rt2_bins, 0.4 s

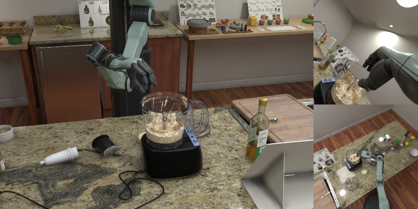R 678 -255 330, 56 31 -76, 67 36 65, 44, tips 19 25 150, 28 90 152, 5 85 151, -16 79 144. Base. Camera 1835 -788 873, -80 40 -44, 44 90 1

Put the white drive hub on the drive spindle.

0 128 128 128 128 128 128 0 129 107 125 130 146 125 130 152 126 130 111 86 128 128 128
